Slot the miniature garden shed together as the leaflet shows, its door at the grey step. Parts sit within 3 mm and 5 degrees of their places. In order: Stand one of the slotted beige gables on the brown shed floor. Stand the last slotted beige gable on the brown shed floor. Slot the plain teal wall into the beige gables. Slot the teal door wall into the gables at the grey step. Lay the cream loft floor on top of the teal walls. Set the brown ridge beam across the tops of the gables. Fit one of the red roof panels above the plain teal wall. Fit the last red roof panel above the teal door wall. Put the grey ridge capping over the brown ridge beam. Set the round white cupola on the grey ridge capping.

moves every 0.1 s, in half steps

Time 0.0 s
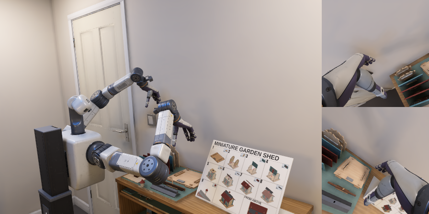C509 R521601590500600500572500569096t515488623i521606624m504606625r487607622l472604602e487608514 L485563679500600500428500431096t515512623i521394624m504394625r487393622l472396602e398551691

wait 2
Li501500500r500511501l500502501
Li502500500m501500500r500542494l502524507
Li502500500m502500500r502563467l506554496
Lr503551448l507561468
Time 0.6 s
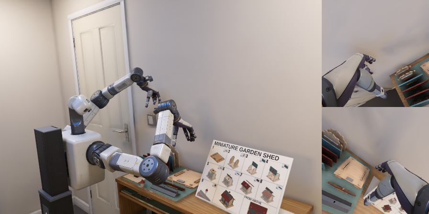C509 R521601590500600500572500569096t515488623i521606624m504606625r487607622l472604602e487608514 L485563679500600500428500431096t515512623i523395624m505394625r488438613l474423609e398551691

Lr502523457l505538455
Ll501510465
Ll500499484
Lt500499500i501501500m500501500r500499495
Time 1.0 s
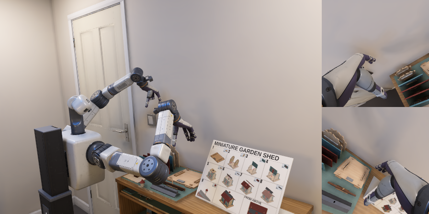C509 R521601590500600500572500569096t515488623i521606624m504606625r487607622l472604602e487608514 L485563679500600500428500431096t515512623i523394624m506394625r490460571l478461563e398551691

L489500488t500488501i501515501m500512500l501500497
L472498472i500515501
L462498464t500486501i500513500m500512500
L465498466t500488500i500512500m500512500
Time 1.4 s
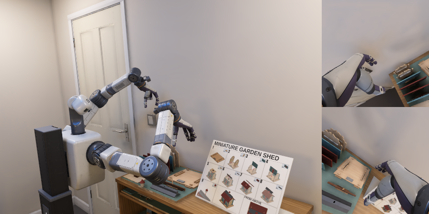C509 R522601590500600500572500569096t515488623i521606624m504606625r487607622l472604602e487608514 L481563675500600500428500431077t515500624i524410625m506406625r490460566l479461560e395550692

L478500479t500487500i500512500m500512500
L491500490t500488500i500512500m500512500
Lt500488500i500512500m500512500
Lt500490500i500512500m500512500
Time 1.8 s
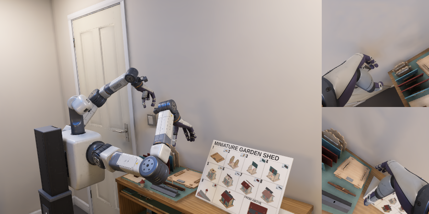C509 R522601590500600500572500569096t515488623i521606624m504606625r487607622l472604602e487608514 L478563672500600500428500431047t515485624i524425625m506421625r490460566l479461560e394549693

Lt500491500i500512500m500512500
Lt500491500m500512500
R500496500 L500496500t500490500i500506500m501507500
R500488500e500488500 L500488500t500491500m500505500e498486499
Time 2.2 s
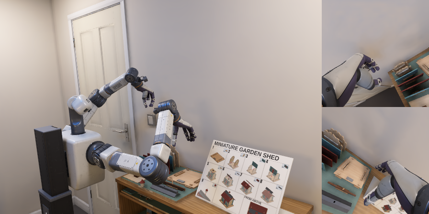C509 R521601590500600500572500569096t515488623i521606624m504606625r487607622l472604602e487608514 L478562672500600500428500431022t515473625i524437626m506436626r490460566l479461560e394549693

R500478500e500480500 L500478500t500496500i500502500m500504500e498474499
R500470500e500472502 L500470500i500502500m500502500e498466500
R500464500e500466500 L500464500t500495498i499504499m500504498r500500498l500500499e500462502
R500456500e500456500 L500456500t500498500i500501500m500501500r500500499l500500499e500456500
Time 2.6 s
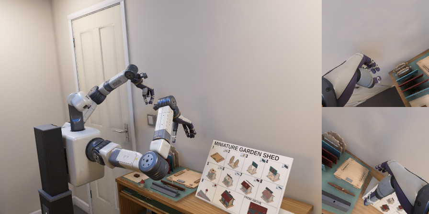C509 R521595590500600500572500569096t515488623i521606624m504606625r487607622l472604602e487602514 L478557672500600500428500431013t515468624i524440625m506439625r490460566l479461560e394543692

R500450500e498446499 L500450500i500499500l500501500e501452498
R500442500e497436497 L500442500m500499501r500500501l500500501e500450494
R500444500e497440497 L500444500t500501500e500450494
R500450500e500448498 L500450500e501454498
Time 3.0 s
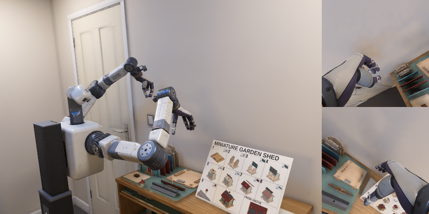C509 R522586590500600500572500569096t515488623i521606624m504606625r487607622l472604602e486590514 L478547672500600500428500431012t515467625i524439625m506440625r490460566l479461560e394533692

R500456500e500456500 L500456500e500456500
R500458500e500460502 L502460500e500458502
R500456500e500458500 L500458500e500456502
R500456500e500456500 L500456500e500456500
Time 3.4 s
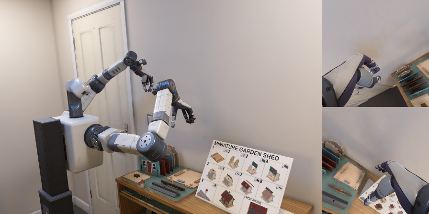C509 R522576590500600500572500569096t515488623i521606624m504606625r487607622l472604602e486582514 L478537672500600500428500431013t515467624i524439625m506439626r490460566l478461560e394524692

R500456500e500456500 L500454500e500456500
R498458500e500458502 L500456500e500456500
R500454500e500456500 L500454500e500454500
R500456500e500456500 L500456500e498454500
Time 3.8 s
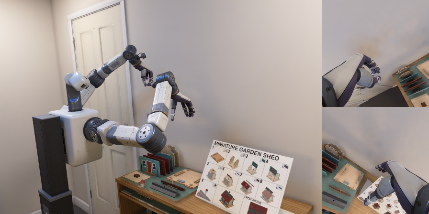C509 R521567590500600500572500569096t515488623i521606624m504606625r487607622l472604602e486573514 L478528672500600500428500431013t515467624i524439625m506439626r490460566l478461560e394516692

R500456500e500456500 L500456500e500456500
R500458500e500458500 L500458500e500456502
R500454500e500454500 L500454500e500454500
R500454500e500456500 L500456500e500454500
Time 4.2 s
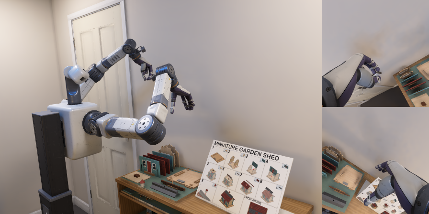C509 R521558590500600500572500569096t515488623i521606624m504606625r487607622l472604602e486564514 L478519672500600500428500431013t515467624i524439625m506439626r490460566l478461560e394507692

R500456500e500458500 L500456500e500456500
R500456500e500456500 L500456500e500456500
R500456500e500456500 L500456500e500456500
R500456500e500454500 L500454500e500456500
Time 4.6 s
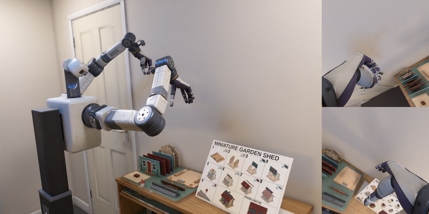C509 R521549590500600500572500569096t515488623i521606624m504606625r487607622l472604602e486555514 L478511672500600500428500431013t515467624i524439625m506439626r490460566l478461560e394498692

R500456500e500458500 L500456500e500456502
R500458500e500458500 L500458500e500456502
R500456500e500458500 L500458500e498456500
R500458500e500458500 L500458500e500456500
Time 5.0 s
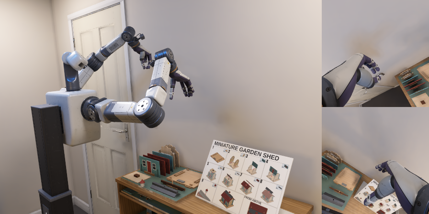C509 R521541590500600500572500569096t515488623i521606624m504606625r487607622l472604602e486546514 L478502672500600500428500431013t515467624i524439625m506439626r490460566l478461560e394489692

R500454500e500456500 L500454500e500456500
R500456500e500456500 L500454500e500454500
R500454500e500454500 L500454500e500454500
R500454500e500454500 L500454500e500454500
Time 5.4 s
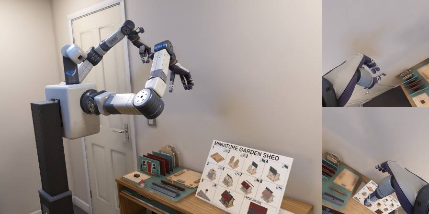C509 R521533590500600500572500569096t515488623i521606624m504606625r487607622l472604602e486537514 L478494672500600500428500431013t515467624i524439625m506439626r490460566l478461560e394480692

R500454500e500454500 L500454500e500454500
R500456500e500460502 L500458500e499456502
R500464500e503468503 L500466500e500458506
R500472500e503478503 L500474500e500464506
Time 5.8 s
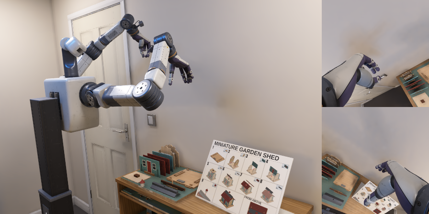C509 R521523590500600500572500569096t515488623i521606624m504606625r487607622l472604602e487529514 L478485672500600500428500431013t515467624i524439625m506439626r490460566l478461560e394471692

R500484500e502484501 L500482500e499476504
R500492500e500492500 L500490500
hold
hold
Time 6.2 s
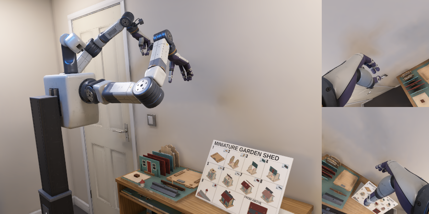C509 R521521590500600500572500569096t515488623i521606624m504606625r487607622l472604602e487528514 L478483672500600500428500431013t515467624i524439625m506439626r490460566l478461560e394468693

hold
B500497502
L500498500 B500490506
R502500500 B500480511
B500470517
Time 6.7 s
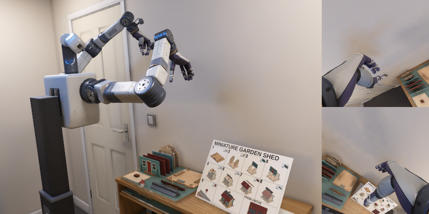C509 R523520591500600500571500570096t515488623i521606624m504606625r487607622l472604602e491527513 L478482672500600500429500430013t515467624i524439625m506439626r490460566l478461560e395468690

B499461522
B498453527
B498446531
B496439534
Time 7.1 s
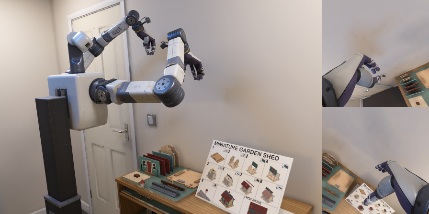C509 R537521587500600500566500575096t515488623i521606624m504606625r487607622l472604602e510527508 L487482665500600500434500425013t515467624i524439625m506439626r490460566l478461560e401468678

B494435537
B492432539
B490431540
B488430540
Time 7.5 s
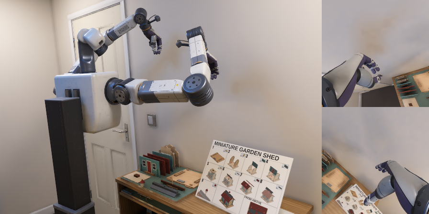C509 R556521583500600500557500582096t515488623i521606624m504606625r487607622l472604602e538527502 L497482655500600500443500418013t515467624i524439625m506439626r490460566l478461560e410468658

B486432540
B484435538
B483439536
B483444533
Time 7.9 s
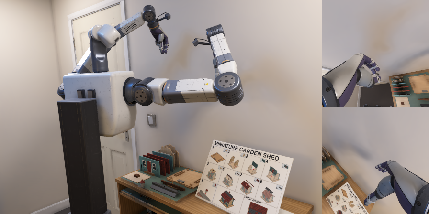C509 R573521579500600500547500588096t515488623i521606624m504606625r487607622l472604602e563527496 L506482643500600500453500412013t515467624i524439625m506439626r490460566l478461560e419468637

B484450530
B485458526
B487466521
B490474516
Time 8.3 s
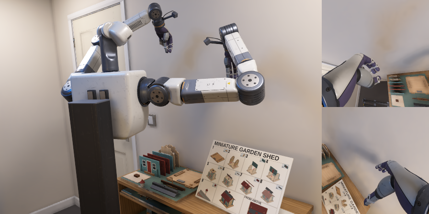C509 R584521575500600500540500592096t515488623i521606624m504606625r487607622l472604602e580527492 L512482634500600500460500408013t515467624i524439625m506439626r490460566l478461560e426468621

B493483510
B496493505
hold
hold
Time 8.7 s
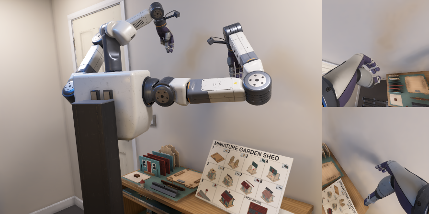C509 R586521574500600500538500592096t515488623i521606624m504606625r487607622l472604602e584527491 L513482632500600500462500408013t515467624i524439625m506439626r490460566l478461560e427468617

hold
hold
hold
hold
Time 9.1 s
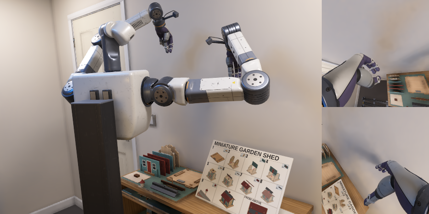C509 R585521575500600500538500592096t515488623i521606624m504606625r487607622l472604602e584527492 L512482633500600500462500408013t515467624i524439625m506439626r490460566l478461560e427468618

hold
hold
hold
hold
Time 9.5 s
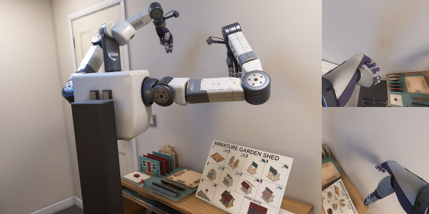C509 R585521575500600500538500592096t515488623i521606624m504606625r487607622l472604602e584527491 L512482632500600500461500408013t515467624i524439625m506439626r490460566l478461560e427468617

hold
L501504504
L500516516
L496536540502502500500
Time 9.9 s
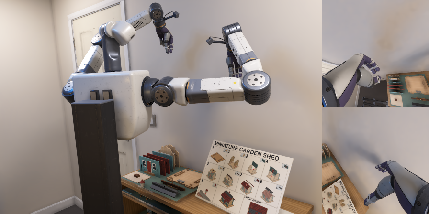C509 R585521575500600500538500592096t515488623i521606624m504606625r487607622l472604602e584527491 L513483633500600500461500408013t515467624i524439625m506439626r490460566l478461560e427469618

L490562568504504499500
L485590588504506499500
L480616600506508499500e455578575
L476640601506512499500e446596581
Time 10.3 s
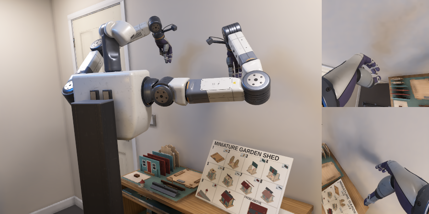C509 R585521575500600500538500592096t515488623i521606624m504606625r487607622l472604602e584527492 L510499649501600503458503409013t515467624i524439625m506439626r490460566l478461560e420479630

L467662591506516500500e437608578
L461678574504518501500e428612567
L452690555504520501500e421622557
L448688532502522500500e420622543
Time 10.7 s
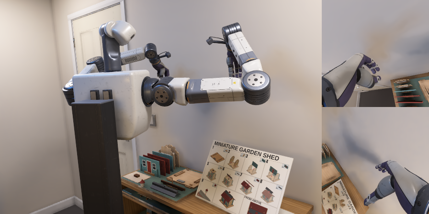C509 R585521575500600500538500592096t515488623i521606624m504606625r487607622l472604602e584527492 L504533665501600506447506415013t515467624i524439625m506439626r490460566l478461560e407501644

L446684507500524500500e419618529
L447666484498524500500e423604515
R500500498 L449648469498524499500e431594505
L455620462498520499500e435578498
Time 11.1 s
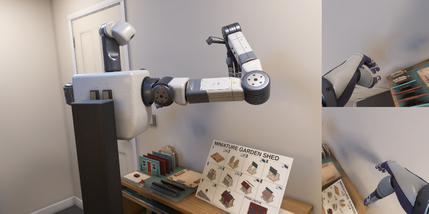C509 R585521575500600500538500592096t515488623i521606624m504606625r487607622l472604602e584528492 L493567664502600506434506425013t515467624i524439625m506439626r490460566l478461560e392522648

L464592462498516499500
L476562469498512499500
L487532483
hold
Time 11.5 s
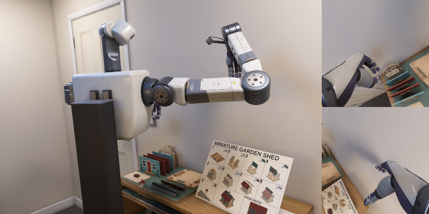C509 R585521575500600500538500592096t515488623i521606624m504606625r487607622l472604602e584527492 L487581658504600504428505431013t515467624i524439625m506439626r490460566l478461560e384531647

hold
hold
hold
hold
hold
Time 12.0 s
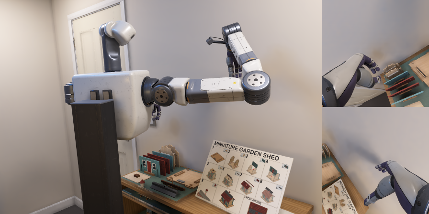C509 R585521575500600500538500592096t515488623i521606624m504606625r487607622l472604602e584527492 L487581658504600504428505431013t515467624i524439625m506439626r490460566l478461560e384531647

L514514515
L530532530
L546562544
L552584551500502500500
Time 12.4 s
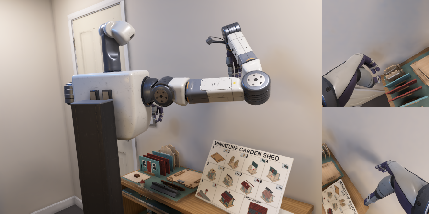C509 R585521575500600500538500592096t515488623i521606624m504606625r487607622l472604602e584527492 L492587663504600504428505431013t515467624i524439625m506439626r490460566l478461560e389535648

L554602552
L549608549e561552497
L544606545
L538598538
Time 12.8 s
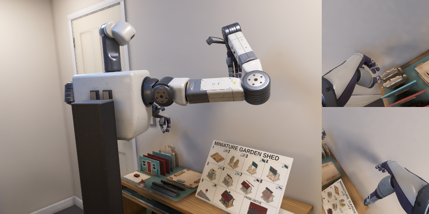C509 R585521575500600500538500592096t515488623i521606624m504606625r487607622l472604602e584527491 L503607672503600503427505431013t515467624i524439625m506439626r490460566l478461560e401545647

L530584528
L519570518
L511550512
L506536507
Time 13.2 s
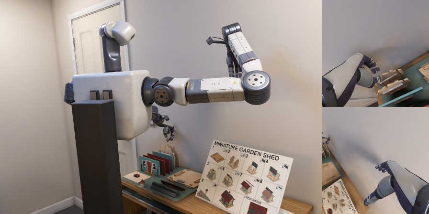C509 R585521575500600500538500592096t515488623i521606624m504606625r487607622l472604602e584527491 L507622676503600503427505432013t515467624i524439625m506439626r490460566l478461560e408553644

L503518503
hold
hold
hold
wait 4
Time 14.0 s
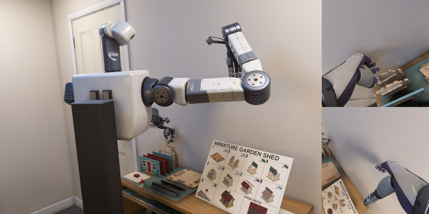C509 R585521575500600500538500592096t515488623i521606624m504606625r487607622l472604602e584527491 L508624677504600504427505431013t515467624i524439625m506439626r490460566l478461560e409555644

L500524500e505506497
L500546500e513518493
L500554498498500500500e512524491
L500542498e508522492
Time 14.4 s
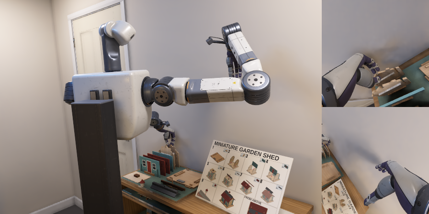C509 R585521575500600500538500592096t515488623i521606624m504606625r487607622l472604602e584528492 L508631677504600503427505431013t515467624i524439625m506439626r490460566l478461560e411557643

L500524498e505512495
L500508500
hold
hold
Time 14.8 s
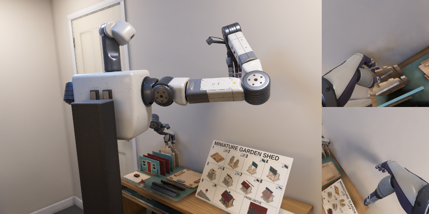C509 R585521575500600500538500592096t515488623i521606624m504606625r487607622l472604602e584528492 L507634677504600503427505431013t515467624i524439625m506439626r490460566l478461560e411559642

hold
Lt500495500i500505500m500505500
hold
Lt500495500i500505500m500506500
Lt500496500i500506500m500506500
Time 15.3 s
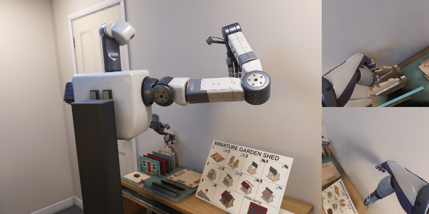C509 R585521575500600500538500592096t515488623i521606624m504606625r487607622l472604602e584528492 L508634677504600503427505431004t515463624i524444626m506444626r490460566l478461560e411559642

Lm500505500
Lt500496499i499502499m500502499
Lt501489496i499503498m500504497r500500498l500500498
Lt502482493i498505497m499506495r500500497l501500497
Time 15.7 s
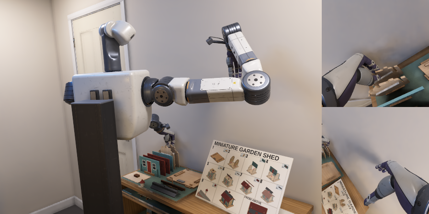C509 R585521575500600500538500592096t515488623i521606624m504606625r487607622l472604602e584528492 L508634677504600503427505431002t515462625i524446626m506446626r490460566l478461560e411559642

Lt502483493i498507497m499508495
Lt502483494i498509497m499509496r500500497l501499497
Lt502484494r500500497
Ll500500498
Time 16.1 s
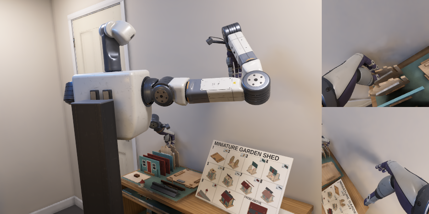C509 R585521575500600500538500592096t515488623i521606624m504606625r487607622l472604602e584528492 L507634677504600503427505431000t515461624i523446626m506446626r490460562l479460556e411559642

Lr500500497l500500498
L500496500
L500470498r500499497l500499498
L504444491500506500500
